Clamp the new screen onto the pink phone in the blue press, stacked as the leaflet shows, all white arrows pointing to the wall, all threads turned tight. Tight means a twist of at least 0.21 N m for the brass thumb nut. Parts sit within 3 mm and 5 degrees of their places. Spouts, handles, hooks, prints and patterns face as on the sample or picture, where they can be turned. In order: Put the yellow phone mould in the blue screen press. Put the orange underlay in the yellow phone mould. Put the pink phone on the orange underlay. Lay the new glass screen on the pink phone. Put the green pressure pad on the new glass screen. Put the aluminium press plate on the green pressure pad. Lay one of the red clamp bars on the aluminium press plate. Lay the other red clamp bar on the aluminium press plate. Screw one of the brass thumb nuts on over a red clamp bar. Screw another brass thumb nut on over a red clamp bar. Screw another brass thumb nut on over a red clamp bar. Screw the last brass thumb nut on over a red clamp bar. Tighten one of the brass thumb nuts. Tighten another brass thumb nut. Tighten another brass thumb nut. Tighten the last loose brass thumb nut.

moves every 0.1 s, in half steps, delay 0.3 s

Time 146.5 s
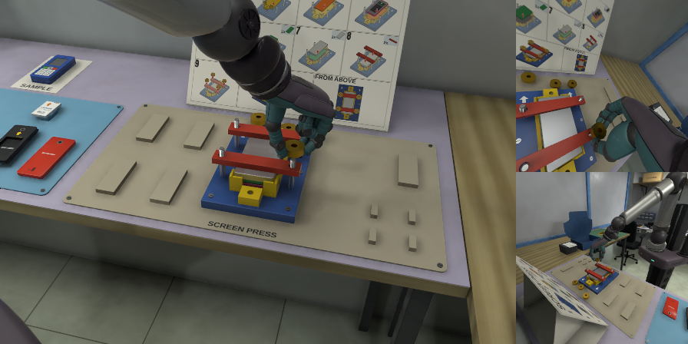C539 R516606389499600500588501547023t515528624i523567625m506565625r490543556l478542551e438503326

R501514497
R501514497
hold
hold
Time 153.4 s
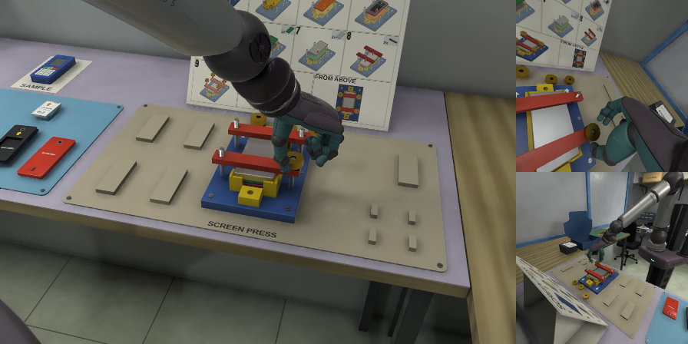C539 R517611388500600501588500547039t515519624i524574625m506574625r490540566l478539559e441505328

hold
hold
R500482500
R498464505
R492446531500504500500
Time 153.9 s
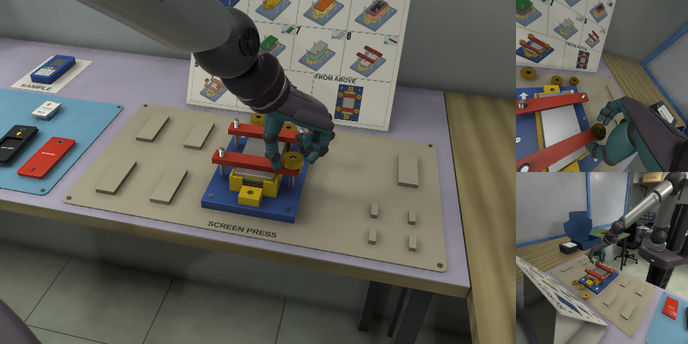C539 R516611389500600500588500547039t515519624i524574625m506574625r490540566l478539559e439505329

R485442559500508500500t500497500i500503500m500503500
R476454592500514500500
R471472615499518498500
R465488627499522498500
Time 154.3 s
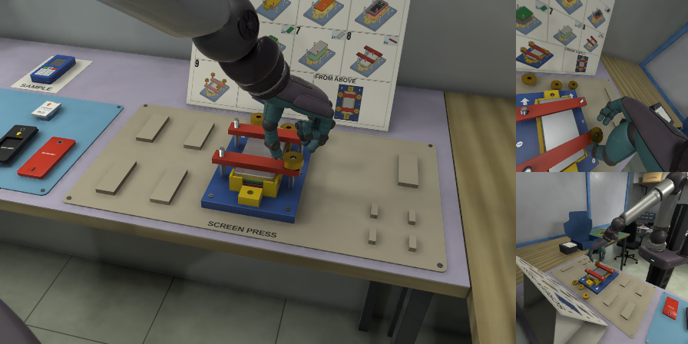C539 R515605392499600501589500546040t515519624i524574625m506574625r490540566l478539560e437504327

R464496632499522498500
R464498632500524500500
R466500631500522500500
R465512627500520500500
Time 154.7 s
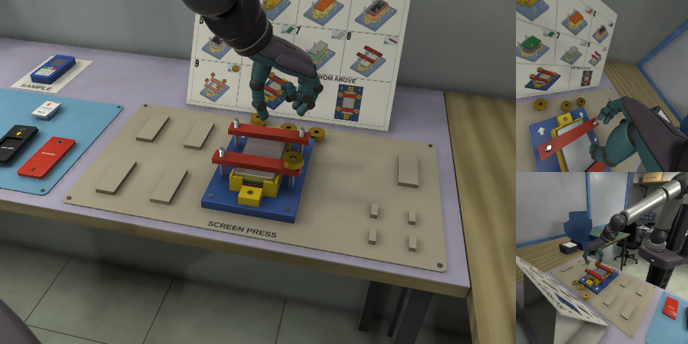C539 R511601410500600500593500537045t515517624i524577625m506577625r490540566l478539559e432509337

R466532618500518500500
R474562588
R487584553502508499500
R495584521
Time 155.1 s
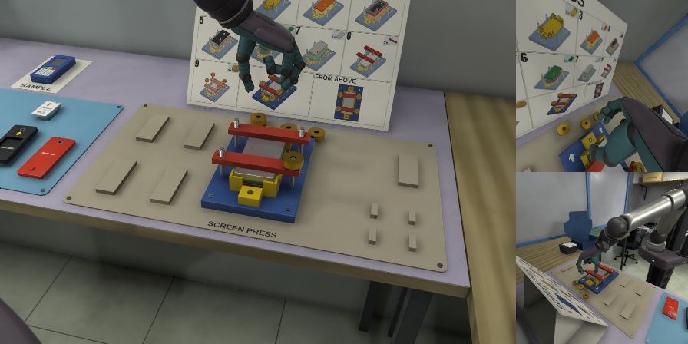C539 R505602432500600499597500525045t515517624i524577625m506577625r490540566l478539559e428521352

R498566505
R499538498
R499518498
hold
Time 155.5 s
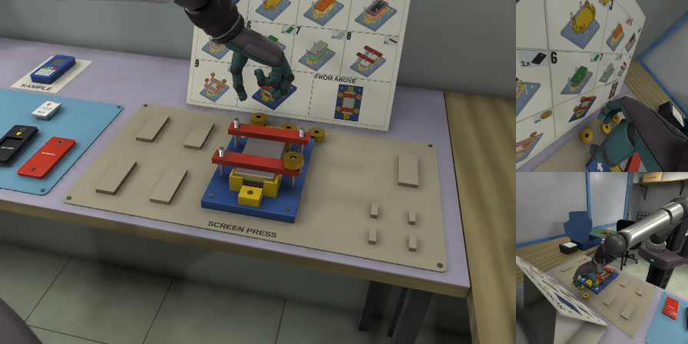C539 R503614441500600499598500521045t515517624i524577625m506577625r490540566l478539560e428534363

hold
hold
hold
hold
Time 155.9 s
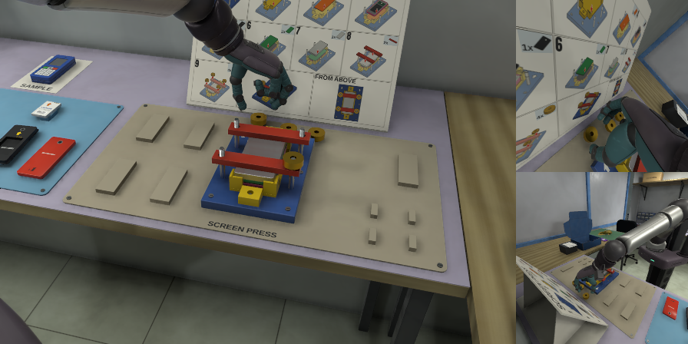C539 R502618441500600500598500521045t515517624i524577625m506577625r490540566l478539559e428536364

R501508497
R501520497
R501534497501500502500
R499538498
R499532498
R499524498
R501514497
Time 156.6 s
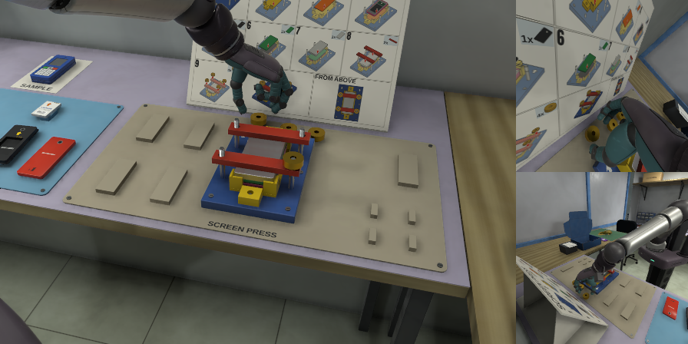C539 R503621441500600500598500521045t515517624i524577625m506577625r490540566l478539559e428537365

hold
hold
Rt500506500i500495500m500495500
Rt500512500i500489500m500489500
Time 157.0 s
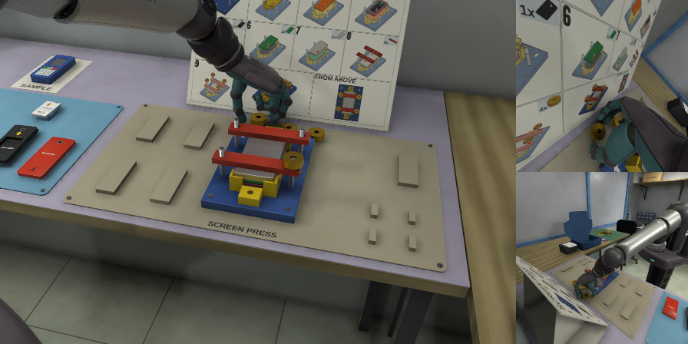C539 R502626442500600500598500521045t515517624i524577625m506577625r490540566l478539559e428539366

Rt500512500i500489500m500489500
Rt500510500i500489500m500490500
Rt500501500i499500500m500500499
Rt501507498i499499499m500499499r500500498l500500498
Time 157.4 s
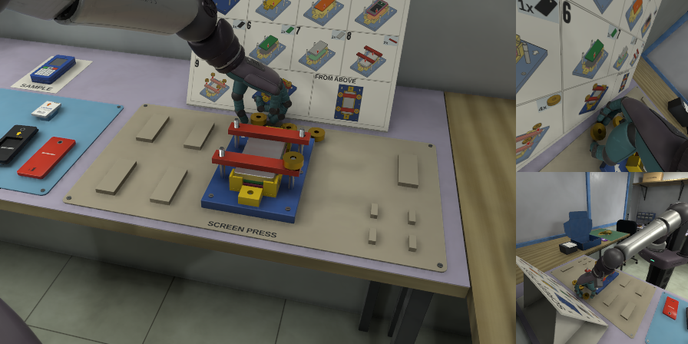C539 R503626442500600500598500521035t515522624i524572625m506572625r490540566l478539559e428539366

Rt502513496i499497498m499497498r500500497l501500497
Ri500495498r500500497
Rt501512497i499491498m500493498r500500497l501501497
R499492498t500508498i499492499r500500497
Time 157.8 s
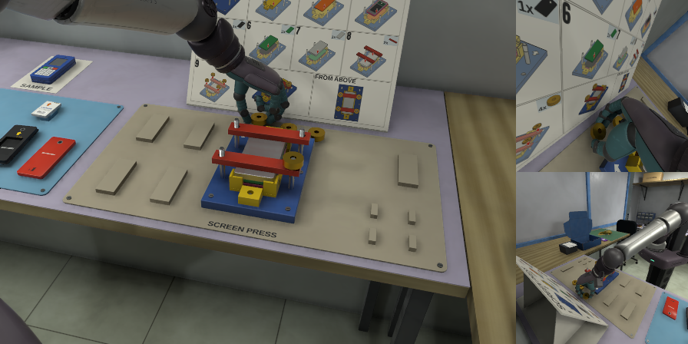C539 R503626442500600500598500521026t515526624i523568625m507567625r490540566l478539559e428539366

R499484498t500506499i499493499m500495499r500500497l500500498
R499472498t500507498i499494499r500500497l500500498
R501462497t500509498i500495499m500497499l500500498
R501460497r500501497l500501498
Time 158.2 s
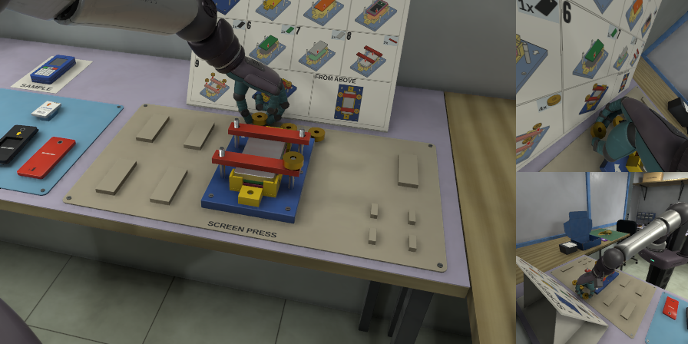C539 R503626442500600500598500521024t516528624i524568625m506566625r490540562l479540555e428539366

R501464496
hold
R499486498t500511497m500495498r499501499l500501499
Rt501512497i499494498
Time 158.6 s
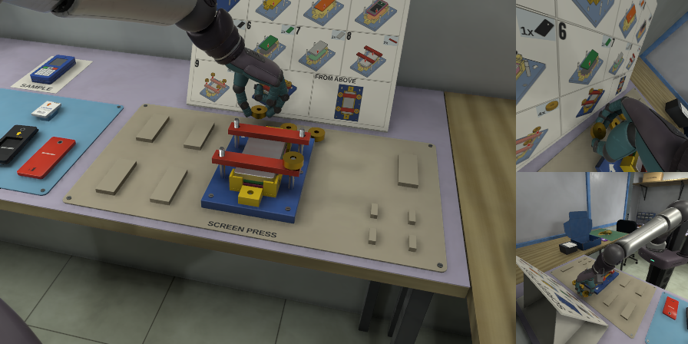C539 R503621442500600500598500521025t515527624i524567625m506566625r490540558l479540553e428537365

Rt501513497i499493498r499501499l500501499
Rt501514497m500494498r500502499
hold
hold
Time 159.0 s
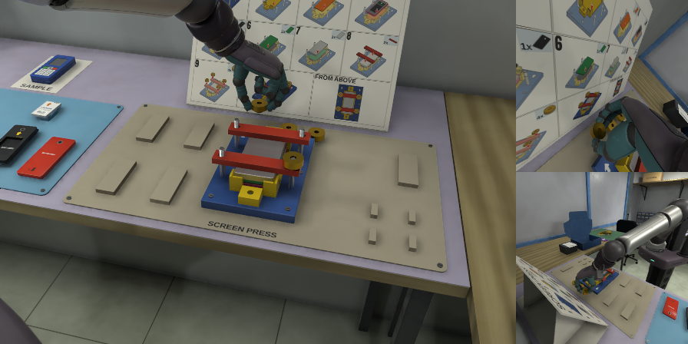C539 R502618442500600500598500521024t515527624i524567625m507566625r490541557l478542552e428536364

hold
R501480496
R501460496500498500500
R506428487500496500500e499470479
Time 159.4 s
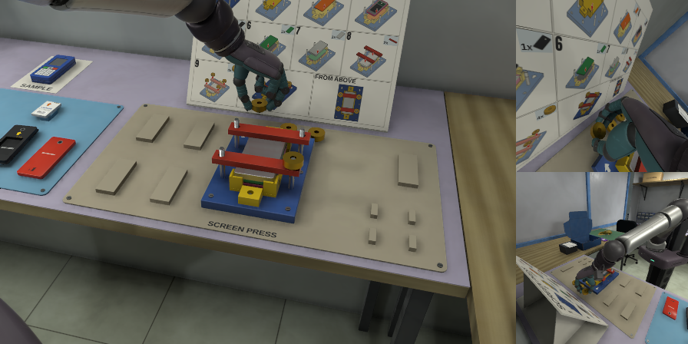C539 R503618442500600500598500521024t515528624i524567625m507566625r490543556l478542551e428536364

R512412474500490500500
R531418444500484500500
R547442413500476500500
R562470389500472500500
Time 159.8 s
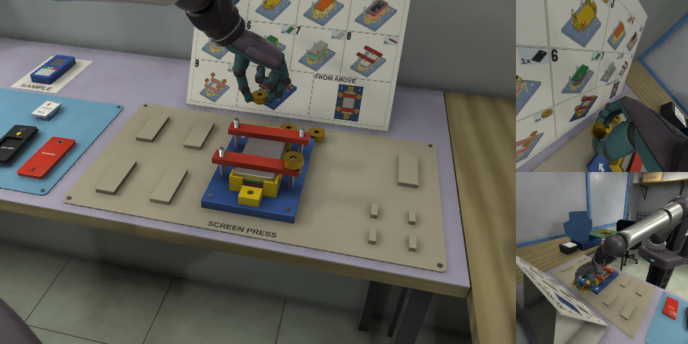C539 R503612441500600500598500522024t515528624i524567625m507566625r490543556l478542551e429534363

R565488379500468500500
R563498384500472500500
R556504395501476497500
R542508421501484497500
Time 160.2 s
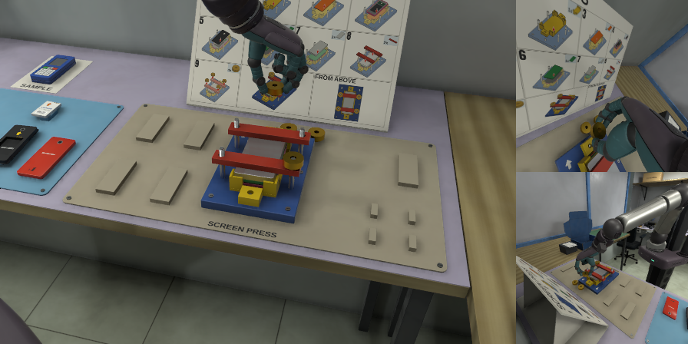C539 R510603428500600500594500534024t515528624i524567625m507566625r490543556l478542551e431522353

R527512446500490500500t501512497
R515512471t501509498i499494499m499496499
R507512485
hold
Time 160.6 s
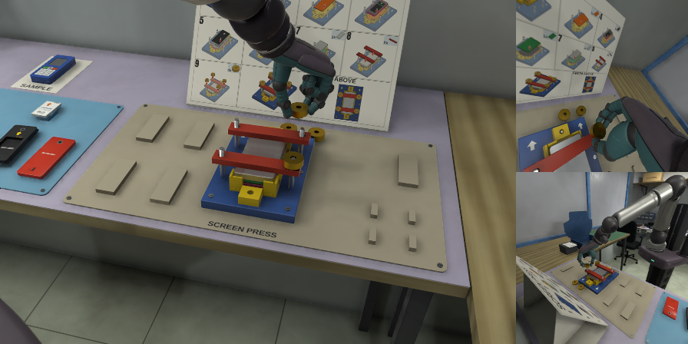C539 R519604412501600500589499546024t515528624i524567625m507566625r490543556l478542551e438512342

hold
hold
hold
hold
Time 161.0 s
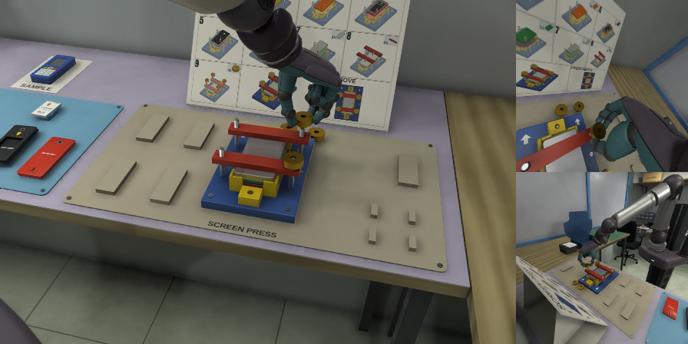C539 R520606410500600500588500547024t515527624i524567625m506566625r490543556l478542551e441511340

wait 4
R501500497
R501506497
R501510497
R499512498
R499514498
R499514498
R501514497
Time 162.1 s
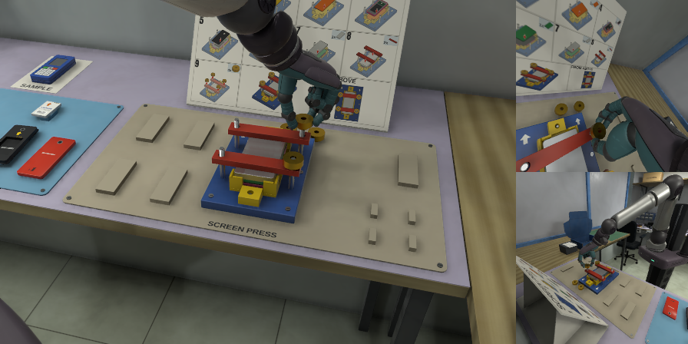C539 R520607410500600500588500547024t515527624i524567625m506566625r490543556l478542551e441512341

R501510496
hold
hold
R505502502t501509498i499495499m500497499
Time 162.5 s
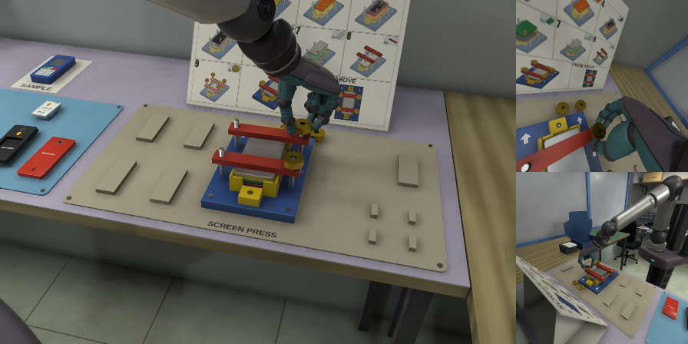C539 R520609410500600500588500547024t515527624i524567625m506566625r490543556l478542551e441513342

R510502509t500504499i499498499m500499499
R511502524t500499500i500501500m500501500
R510502539t500499500i500504500m500503500
R519502546t501499500i501506501m500506501
R530502542t502500499i500507500m500508500r500499502l500499501
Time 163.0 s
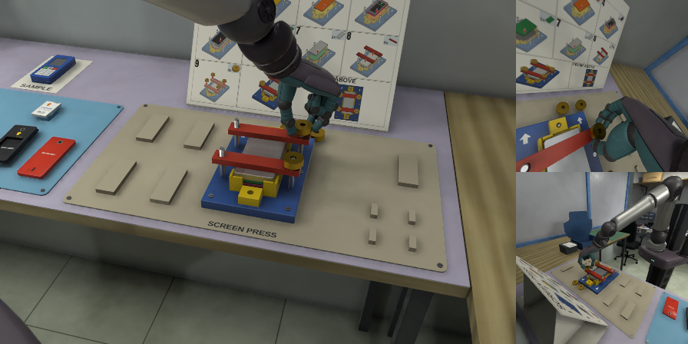C539 R521610410500600500588500547025t515525625i524566625m506565625r490543556l478542551e442513343

R546502526t502502499m500506500r500498506l501498505
R552500509r500499505l500499503
R550500484t499506499r500499503l501498505
R542500462t496506499r500500502l500499504
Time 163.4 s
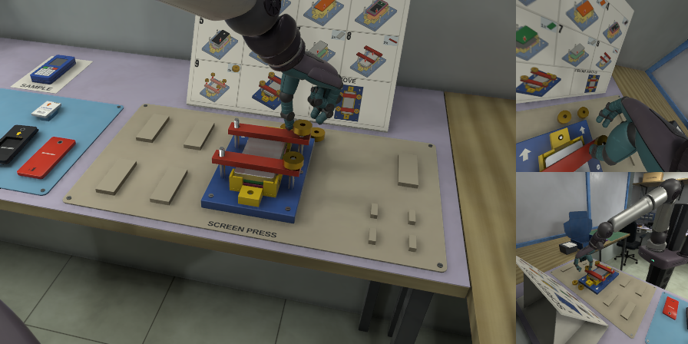C539 R523610417500600499588501547040t515516625i524572626m506571625r490543556l478542551e444516347

R522500448t494503499r500500502
R497500444t492499500r500500502
R473500454t493496501r500500502l501500501
R457500469t495494501r500500502l501500501
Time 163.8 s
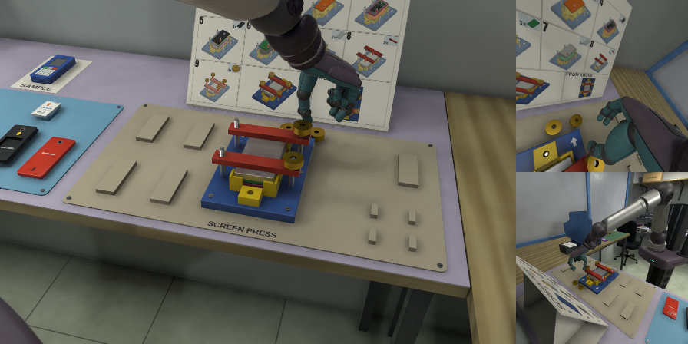C539 R530610417500600500588500547037t521522624i524574625m506574625r490541562l479539557e449518348

R450500490t498493501r500500502
R452500509t500493501
R463500528t502493501r500499501
R477500542t505495501
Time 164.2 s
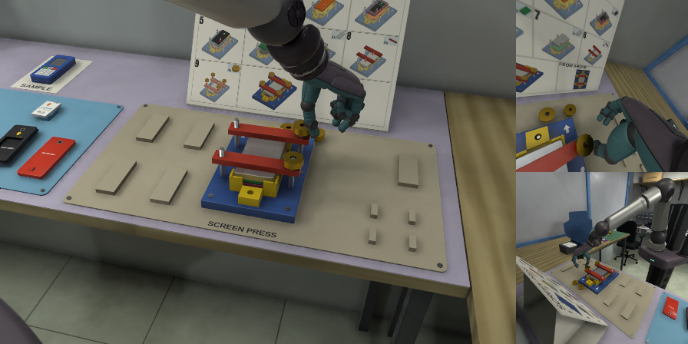C539 R529610410500600500588500547035t512524623i524574625m506574625r490541564l479539559e448514343

R500500547t506498501
R518500545t507501501
R539500531502500499500t507504500
R550500514t504507500
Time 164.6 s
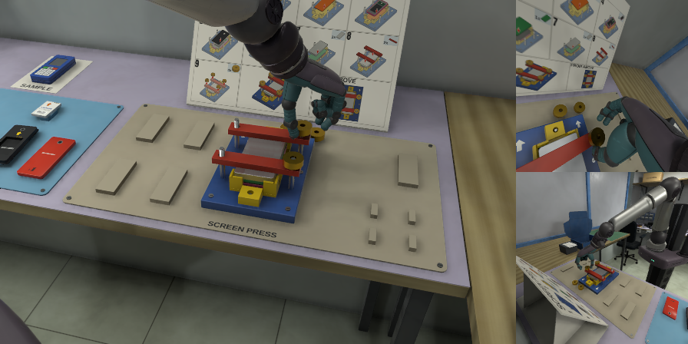C539 R522610412500600500588500547044t509515624i524574625m506574625r490540566l479539559e443515344

R551498488t502508499
R544498467t499509499
R526498448t495507499
R502500442t492503500
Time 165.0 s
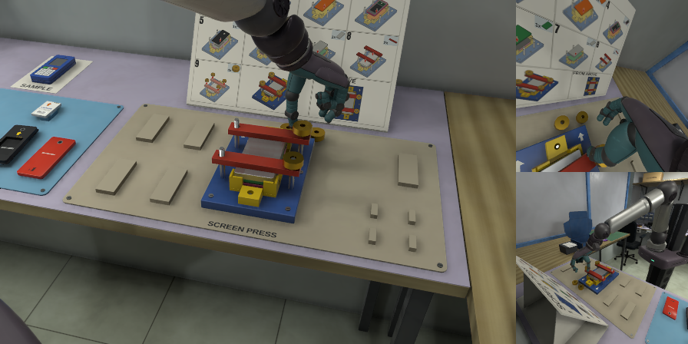C539 R526611419500600500588500547047t519513625i524574625m506574625r490540566l479539559e446518348

R477500449t491498500
R459500464t493494501
R450500486t496492501
R451500507t499491501
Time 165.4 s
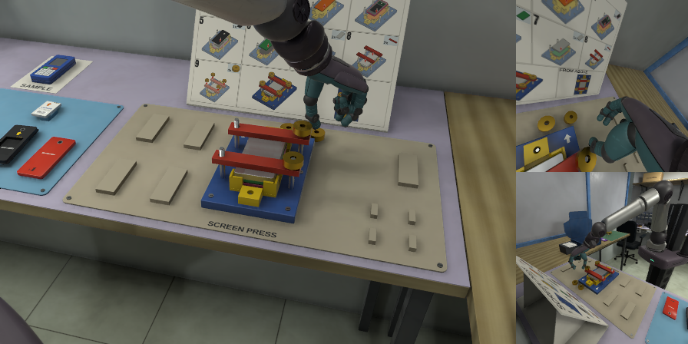C539 R532610413500600500588500547032t519527623i524574625m506574625r490540566l479539559e450516346

R461500527t501491501
R474500541t504493501
R495500546t506496501
R514500546t508501501
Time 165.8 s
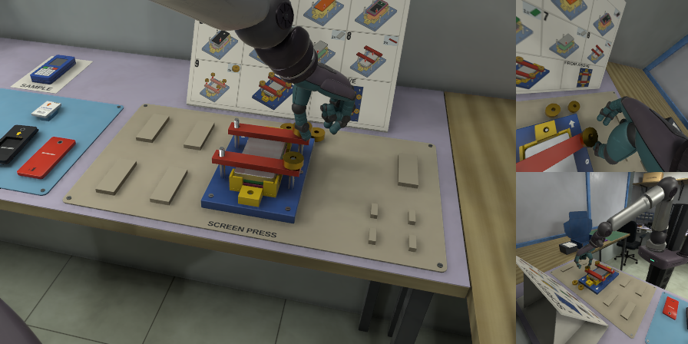C539 R525611409500600500588500547037t509523624i524574625m506574625r490540566l479539559e445514343

R535500532t507504500
R548498517t506507500
R552498492t503509499
R547498470t500510499
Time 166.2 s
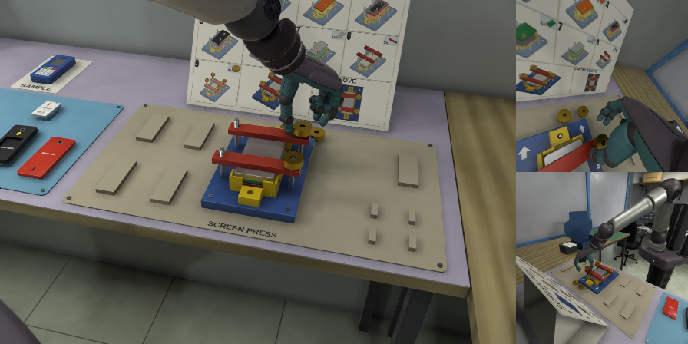C539 R523611416500600500588500548048t512511625i524574625m506574625r490540566l479539559e444516346

R527498452t496508499
R505498443t493503500
R481498447t492499500
R462500460t493495501
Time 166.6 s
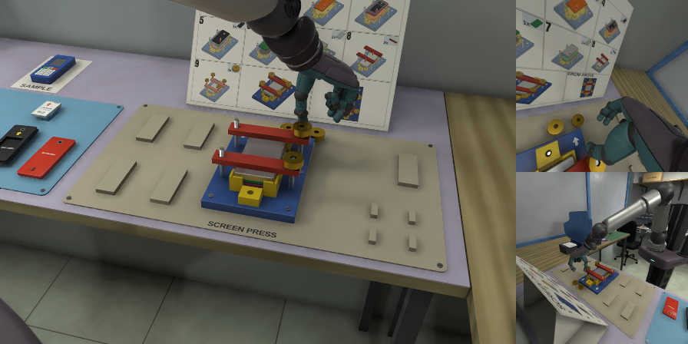C539 R530611418500600500588500547040t522520624i524574625m506574625r490540566l479539559e449518348

R451500482t496492501
R450500503t498491501
R458500524t500491501
R469500539t504492501
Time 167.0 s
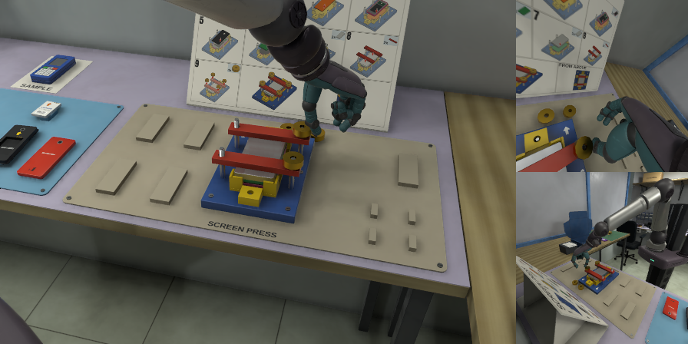C539 R529610410500600500588500547032t514527623i524574625m506574625r490540566l479539559e448515344

R491500546t507496501
R512500547t508500501
R534500535t507503501
R547498519t505505500
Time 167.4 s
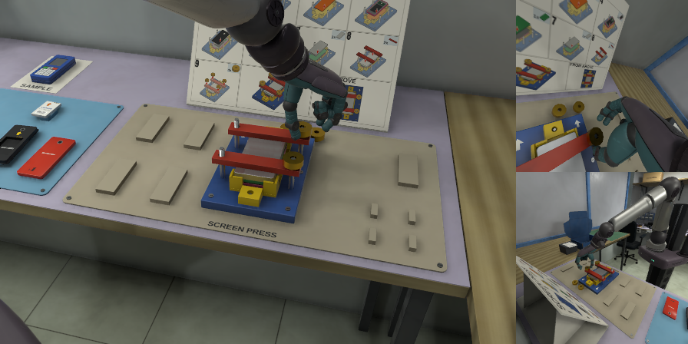C539 R523610412500600500588500547044t508516624i524574625m506574625r490540566l479539559e443514344

R551498494t503508500
R548498474t500509499
R542498464t497508499
R531498457t494504499
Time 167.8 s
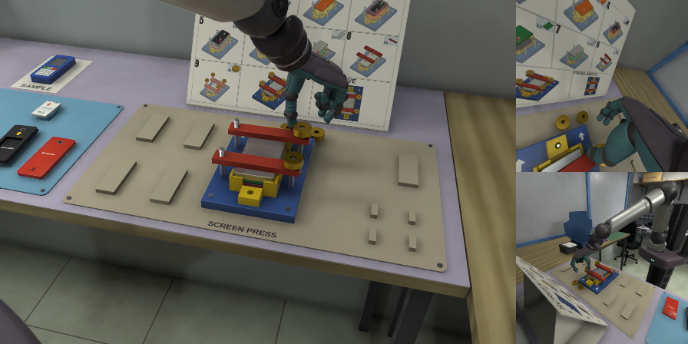C539 R526611419500600500588500548047t518512625i524574625m506574625r490540566l479539559e446518348

R508498450t494501500
R481498447t497498500
R456498454t499497500
R442498470
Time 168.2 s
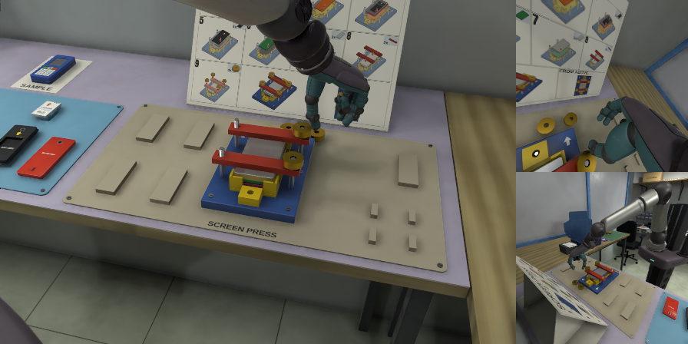C539 R533611415500600500588500547037t518522624i524574625m506574625r490540566l479539559e451518347

R437498495
R442500515
R458498519
hold
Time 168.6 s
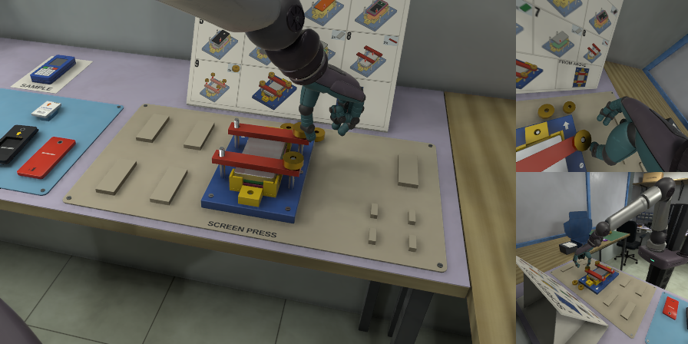C539 R528610408500600500588500548039t515520624i524574625m506574625r490540566l479539559e447513342

hold
hold
hold
R505500502
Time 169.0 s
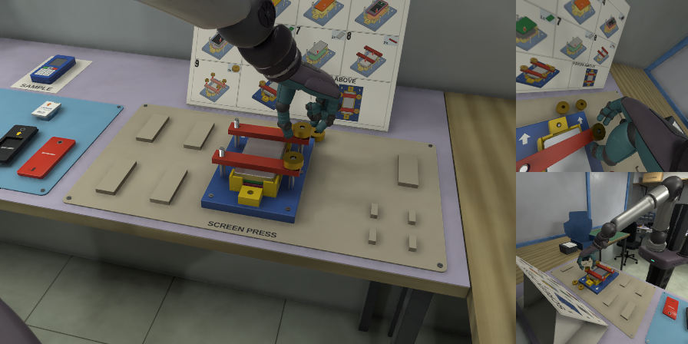C539 R520611410500600500588500547040t515519624i524574625m506574625r490540566l479539559e442513343

R509500507
R510500522
R508500533
R515498541
R525498540
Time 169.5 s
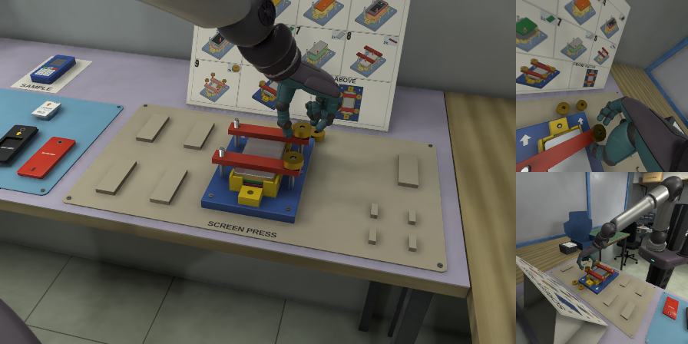C539 R521611411500600500588500547040t515519624i524574625m506574625r490540566l479539559e442513343

R540498528t502504500
R550498514t501506500
R550498503t499507500
R549498493
